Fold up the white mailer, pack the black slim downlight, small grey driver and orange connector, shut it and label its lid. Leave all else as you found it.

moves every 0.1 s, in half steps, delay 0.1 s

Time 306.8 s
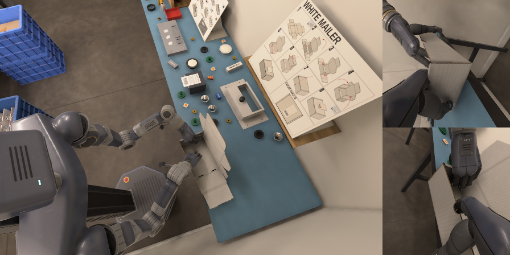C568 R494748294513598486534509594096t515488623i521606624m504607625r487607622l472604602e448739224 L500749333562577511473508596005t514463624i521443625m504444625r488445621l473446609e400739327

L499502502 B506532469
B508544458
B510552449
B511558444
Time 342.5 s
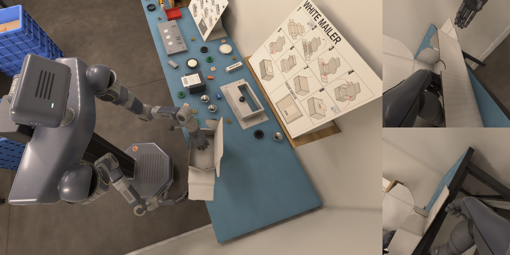C568 R477760266557489582582510444083t515498624i521596626m504596625r488596622l473595607e384732293 L507751327530595512470497595031t515476624i521429625m504430625r488429622l473427609e426739370

hold
R526502499
R549496498498500500500
R536470503494500501500
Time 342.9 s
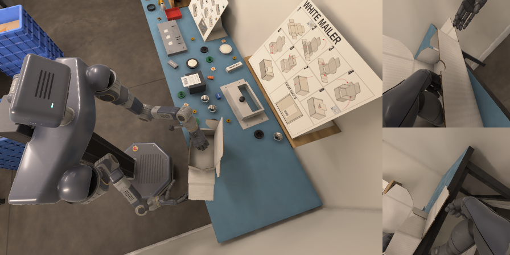C568 R483760266557490582582510444083t515498624i521596626m504596625r488596622l473595607e385734290 L507751327530595512470497595031t515476624i521430625m504430625r488429622l473427609e426739370

R513442510490500501500e495486524 Li502489502
R500428514488500500500e497480538
R500430514488498500500e502482533
R508450513488488498500e506500503
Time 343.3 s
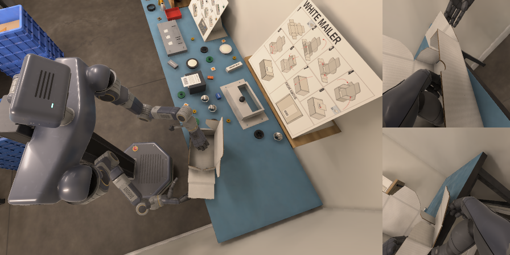C568 R484748268557496582582506444083t515498624i521596625m504596625r488596622l473595607e384731295 L507751327530595512470497595031t515476624i521430625m504430625r488429622l473427609e426738370

R519472511486478496500 Li502489502
R525486509484472496500
R527494510482468496500
R531496510482466498500 Li502489502
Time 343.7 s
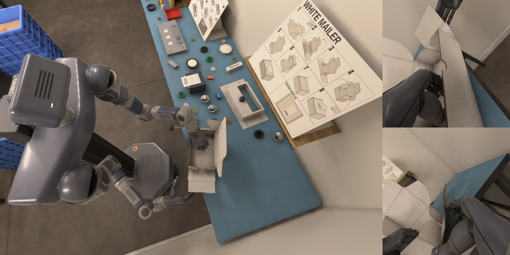C568 R488743271539506592592498461083t515498624i521596625m504596625r488596622l473595607e388736286 L507751327530595512470497595031t515476624i521430625m504430625r488429622l473427609e426738370

R537496513482466502500
R543494514483468504500
R547492512481468506500
R551494515481470506500
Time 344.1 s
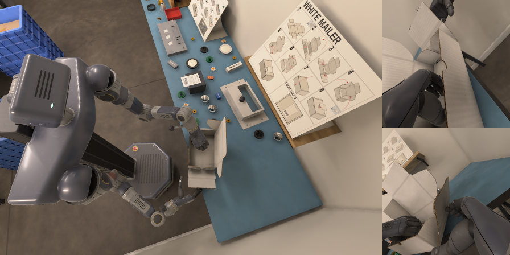C568 R495742273518518597598496482083t515498624i521596626m504596625r488596622l473595607e394741272 L507751327530595512470497595031t515476624i521430626m504430625r488429622l473427609e426738370

R554496519483474506500
R559498524485482506500
R561498528487490504500
R541498528492508497500i501501499
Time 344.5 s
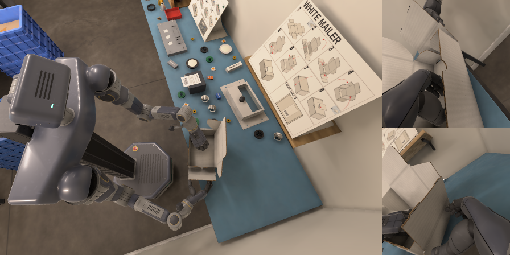C568 R506742277500530595600500500083t515498624i521595626m504596625r488596622l473595607e407742255 L507751327530595512470497595030t515476624i521431626m504430625r488429622l473427609e426738370

R515494524499526490500 Li503488501
R503492523502536488500 Li503487501
R501492520502534488500t500503500i501498500m500497500r500497500l500499500
R500492514500522486500t501511501i500493501m500498500
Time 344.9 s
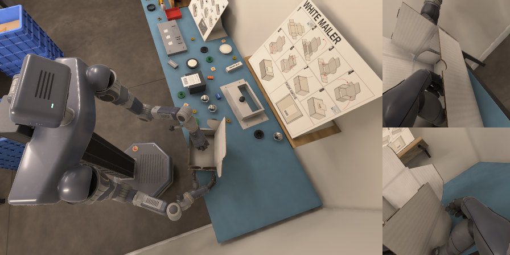C568 R511741282519531593598494482084t514497624i522596625m504596625r488596622l473595607e404743258 L507751327530595512470497595031t515476624i521430625m504430625r488429622l473427609e426738370

R499494506496510485500t501521501i499488501m500495500r500495500l499498501
R498496502494506485500t502533498i499482500m500491499
R498494502494504485500t503532495i499482499m500489499r500495500l499499501 Li502488502
R498494502494504485500t501488499i500505499m500498500
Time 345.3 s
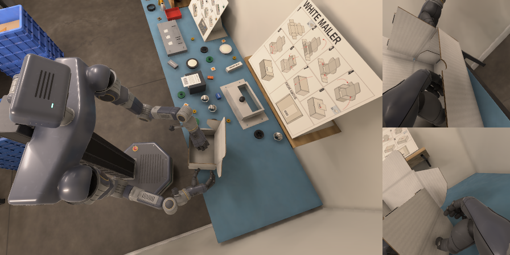C568 R511739283530531590595482475045t515524624i521579625m504587625r488591622l472592608e398742264 L507751327530595512470497595031t515476624i521430625m504430625r488429622l473427609e426738370

R498494502494504485500t500478501i500507500m500498501r500493500l500496501
R498494502496504485500t500472501i500508500m500500501r500497500
R498494502494502485500t501483499r500498500l500498500
R497494506488498480500t501489500
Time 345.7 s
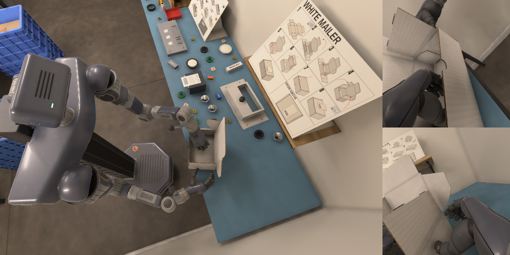C568 R511737283536532588591469474064t514505624i521584625m504584626r488585622l472587609e396742266 L507751327530595512470497595031t515476624i521430625m504430625r488429622l473427609e426738370

R495492507487496476500
R497496508492496483500t501497500
Rt502499500
Rt502501500
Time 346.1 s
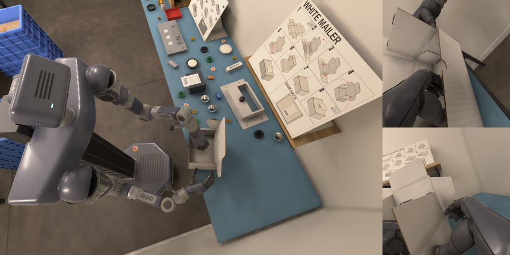C568 R511736284538533586587456478068t514502624i521584625m504584626r488585622l472587609e396742266 L507751327530595512470497595031t515476624i521430625m504430625r488429622l473427609e426738370

Rt502502501
R499500504498500498500t502503501
R497496508492498487500t502505501 Li502488502
R495492509485494476500t502506500 Li502488502
R494490511482492471500t502507500 Li502488503
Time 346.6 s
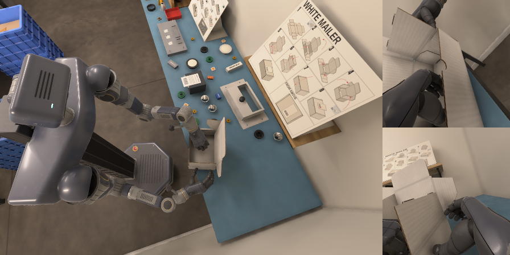C568 R510736284539534586585452480066t515503624i521584625m504584626r488585622l472587609e396742266 L507751327530595512470497595031t515476624i521430625m504430625r488429622l473427609e426738370

R494488511480494469500t502506500
R495488509480492467500t502505500
R495490509480492467500t502505500
R495490509480492471500t502505500
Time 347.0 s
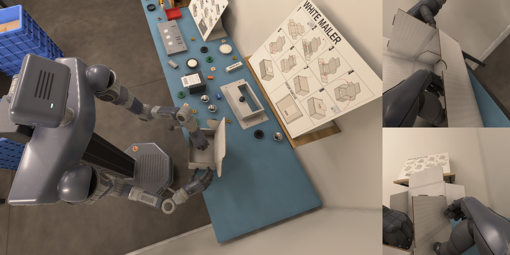C568 R509733285542537583573432494062t515508624i521584625m504584626r488585622l472587609e397742265 L507751327530595512470497595030t515476624i521431626m504430625r488429622l473427609e426738370

R494492511477490473500 Li502487501
R494494511475488477500i501500501
R494496513473488478500
R494496513471488478500t501500500 L498522502
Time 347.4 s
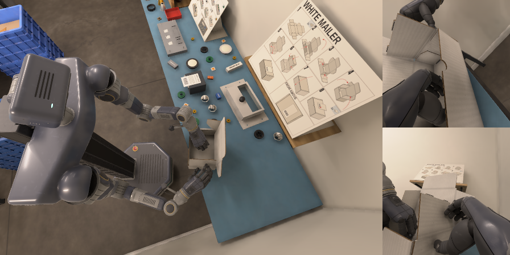C568 R508732287544542579557419512058t516512624i520585625m504584626r488585622l472587609e400742262 L507751327530595512470497595030t515476624i521431626m504430625r488429622l473427609e426738370

R494496513471488478500t499498500i501499500 Li503487500
R494496513470488480500
R492496513470488480500t499498500 Li503487501
R492496513470488480500i501498500 Li502487502
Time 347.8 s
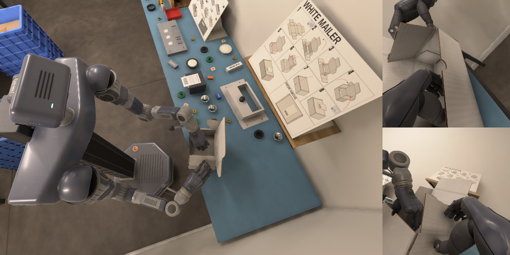C568 R506731289546552572541416534059t516511624i521585626m504584626r488585622l472587609e403743259 L507751327530595512470497595031t515476624i521430625m504430625r488429622l473427609e426738370

R494498513470488480500
R496502514468488486500
R498504512467488492500 Li502488502
R500504512467486494500i501499499e528498469
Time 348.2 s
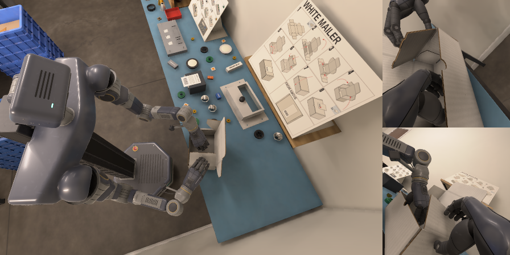C568 R505731292547563562524423559059t516510624i521584626m504584626r488585622l472587609e408742255 L507751327530595512470497595031t515476624i521429625m504430625r488429622l473427609e426738370

R500504512465486493500e528496467
R500506512465488493500
R498506514465488493500i501499500
R500508512465488491500 Li502488503
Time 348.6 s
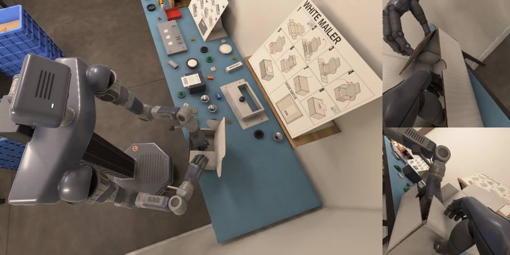C568 R505732294545574550515438577059t516510624i521584625m504584626r488585622l472587609e412741250 L507751327530595512470497595031t515476624i521430625m504430625r488429622l473427609e426738370

R503510510465490489500
R505514509465494487500i501500501
R507516509465498487500 Li502488502
R507520509466502485500
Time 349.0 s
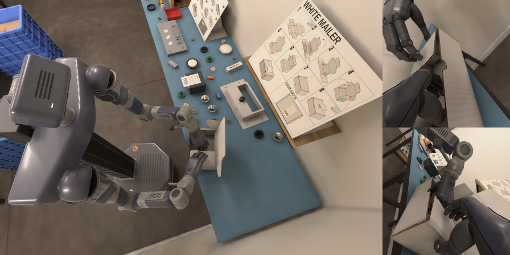C568 R506735295548581532505460592059t516510624i522584625m504584626r488585622l472587609e418740247 L507751327530595512470497595031t515476624i521430626m504430625r488429622l473427609e426738370

R509524509466504483500
R515528508466504483500i500499500
R522530505470502484500t499503500i499496500m500497500r500497500l500497500
R519524496481500489500t500508500r500494500l500494500 Li502488501
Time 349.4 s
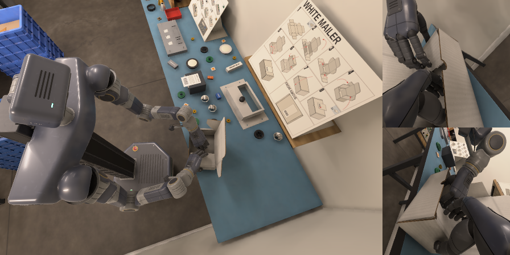C568 R508740296558581510504485599060t515510624i522584626m504584626r488585622l472587609e418740248 L507751327530595512470497595031t515476624i521430626m504430625r488429622l473427609e426738370

R513516490
R511512489t500508500i500496500m500498500r500495500l500496500
R511510491i500494500l500497500 Li502488501
R511512491500500498500i500493499m500497499r499497500l500497500
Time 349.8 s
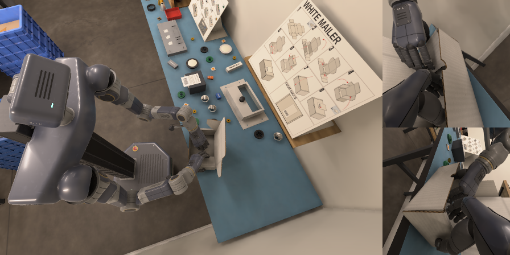C568 R511743295562578504503493600052t515515624i521583626m504581626r488579622l472581609e419740247 L507751327530595512470497595031t515476624i521430626m504430625r488429622l473427609e426738370

R511512489t500504499i499493499m500497499r499497500l500497500
R511510489t500504499i499493499m500497499r500496500l500497500
R511508489t500505499i500495500m500497500l500497500
R507510491498500498500r500497500
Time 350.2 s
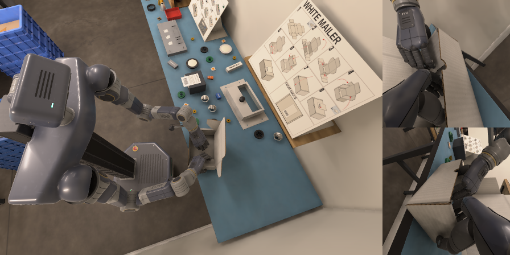C568 R513745293563578504503493600043t515521624i521578625m504578625r487575622l472577609e419740247 L507751327530595512470497595031t515476624i521429625m504430625r488429622l473427609e426738370

R503510492t500503500i500496500m500498500l500498500
R499510492t500503500i500495500m500498500r500498500l500497500
R499510492t500504500i500495500m500497500r500498500
R501508492t500506499i500494500m500496500r500498500l500497500 Li502489501
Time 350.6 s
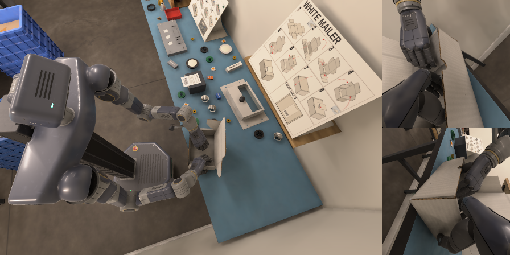C568 R514747292564577504503493600036t515525623i521575625m504575625r487572622l472574609e418740248 L507751327530595512470497595031t515476624i521430625m504430625r488429622l473427609e426738370

R501504492500502498500t500507499i500494499m500496500r500497500
R499502490t500507499i500493499m500496500r500497500l500497500 Li502489502
R499500490t501507499i500492499m500496500r500497500l500497500
Rt501506498i500490498m500495499r500497500l500497500 Li502490502
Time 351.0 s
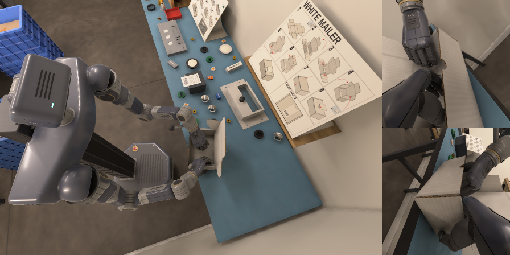C568 R514748290564577503503493600025t515532623i521573625m504571625r487568622l472571609e416741248 L507751327530595512470497595031t515476624i521429625m504430625r488429622l473427609e426738370

R501498494t501507498i500489498m500495499r500497500l500497500 Li502490502
R503496494t500507498i499488498m500494499r500496499
R501494494t500508498
R501494494t500510497i499487497m500493498r500496499l500499500 Li502490502
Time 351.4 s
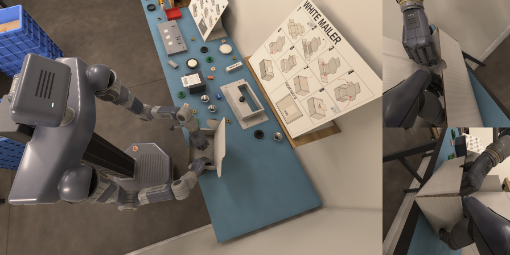C568 R514748290564577503503493600021t516535622i521572625m504570625r487567622l472567609e416741248 L507751327530595512470497595031t515476624i521429625m504430625r488429622l473427609e426738370

R501492494500500498500t501512496i500487497l500498500
R501490496t501514495i500486497m501493498 Li502492501
R503488496t501515495i500485497
Rt500516494m500493498r501497499l500499500
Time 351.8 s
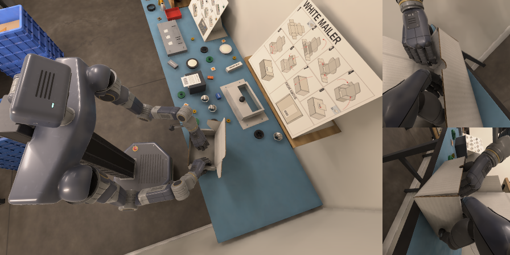C568 R514747290564577503503493600020t517535622i521570625m504568625r487565622l472565609e416741248 L507751327530595512471498596032t515476624i521428626m504430625r488429622l473427609e426738370

Rt500518494i499484496m500492498l500499500 Li502493501
Rt500519492i498483495l500498500 Li502494502
Rt500520492i498482495m500491497r500497499
Rt500521491l500498500
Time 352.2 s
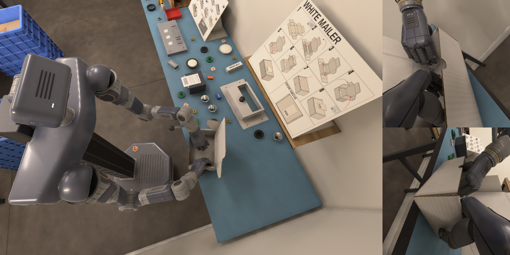C568 R514747289564577503503493600016t517536623i522568626m504566625r488564622l472564609e417740248 L507751327530595512470498596032t515476624i521428625m504430625r488429622l473427609e426738370

Rt500522490m500492497r500497499 Li501494501
R498492502t499523490i500486496l500498500
Rt499523490i500487496m500493498r500497499 Li502494501
Rt500524489i500488496l501498500
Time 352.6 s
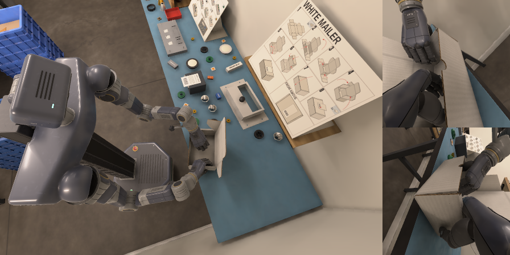C568 R515747289564576503503493600008t517539622i521561624m504562624r488562621l472562609e417740248 L507751326530595512470498596031t515476624i521430626m504430625r488429622l473427609e426738370

Rt500525488i499489496m500494498l501497499
Rt500526487i499488496m500493498r500497500
Rt500527486
R497492504t500529485i499486495m501492497
R497490504t500530484m501492497r501496499
